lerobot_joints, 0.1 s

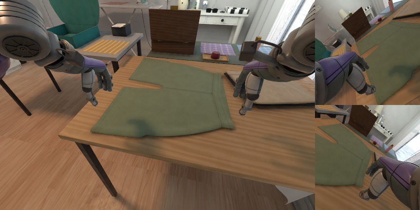R joints 137 40 -84 116 -114 85 -109, 555 -78 154, 0 0 -100, 100 9 0, 56, tips 15 13 124, 21 83 125, 4 84 125, -12 85 122. L joints 122 85 -68 133 70 -79 54, 470 301 137, 0 0 -100, -100 -8 0, 56, tips 15 -13 124, 21 -84 126, 4 -85 125, -12 -85 122. Torso joints 219. Base. Head 20 42. Camera 220 29 386, 70 26 -66, 35 -94 0
{"right_j1.pos": 137.5, "right_j2.pos": 40.2, "right_j3.pos": -84.4, "right_j4.pos": 115.7, "right_j5.pos": -113.8, "right_j6.pos": 85.1, "right_j7.pos": -109.1, "right_grip.pos": 58, "right_thumb_x.pos": 15.1, "right_thumb_y.pos": 12.6, "right_thumb_z.pos": 124.2, "right_index_x.pos": 21.0, "right_index_y.pos": 82.6, "right_index_z.pos": 125.4, "right_middle_x.pos": 4.0, "right_middle_y.pos": 84.1, "right_middle_z.pos": 125.0, "right_ring_x.pos": -12.4, "right_ring_y.pos": 85.1, "right_ring_z.pos": 121.7, "left_j1.pos": 121.6, "left_j2.pos": 84.9, "left_j3.pos": -67.9, "left_j4.pos": 133.3, "left_j5.pos": 70.3, "left_j6.pos": -79.3, "left_j7.pos": 53.8, "left_grip.pos": 58, "left_thumb_x.pos": 15.2, "left_thumb_y.pos": -13.2, "left_thumb_z.pos": 124.4, "left_index_x.pos": 20.9, "left_index_y.pos": -83.7, "left_index_z.pos": 125.6, "left_middle_x.pos": 4.1, "left_middle_y.pos": -84.7, "left_middle_z.pos": 125.3, "left_ring_x.pos": -12.3, "left_ring_y.pos": -85.0, "left_ring_z.pos": 121.6, "t1.pos": 219.2, "forward.pos": 0.0, "left.pos": 0.0, "turn_left.pos": 0.0, "pan.pos": 20.4, "tilt.pos": 41.5}

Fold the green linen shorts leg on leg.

{"right_j1.pos": 133.0, "right_j2.pos": 39.0, "right_j3.pos": -86.7, "right_j4.pos": 109.7, "right_j5.pos": -118.3, "right_j6.pos": 79.1, "right_j7.pos": -113.3, "right_grip.pos": 63, "right_thumb_x.pos": 14.7, "right_thumb_y.pos": 9.2, "right_thumb_z.pos": 123.9, "right_index_x.pos": 21.0, "right_index_y.pos": 84.4, "right_index_z.pos": 125.1, "right_middle_x.pos": 4.0, "right_middle_y.pos": 84.7, "right_middle_z.pos": 124.8, "right_ring_x.pos": -12.5, "right_ring_y.pos": 84.9, "right_ring_z.pos": 121.7, "left_j1.pos": 117.3, "left_j2.pos": 86.5, "left_j3.pos": -70.3, "left_j4.pos": 134.7, "left_j5.pos": 65.0, "left_j6.pos": -75.2, "left_j7.pos": 56.8, "left_grip.pos": 62, "left_thumb_x.pos": 14.8, "left_thumb_y.pos": -9.5, "left_thumb_z.pos": 124.2, "left_index_x.pos": 20.9, "left_index_y.pos": -83.4, "left_index_z.pos": 125.6, "left_middle_x.pos": 4.1, "left_middle_y.pos": -84.3, "left_middle_z.pos": 125.3, "left_ring_x.pos": -12.4, "left_ring_y.pos": -84.6, "left_ring_z.pos": 121.6, "t1.pos": 219.3, "forward.pos": 0.0, "left.pos": 0.0, "turn_left.pos": 0.0, "pan.pos": 20.4, "tilt.pos": 41.5}
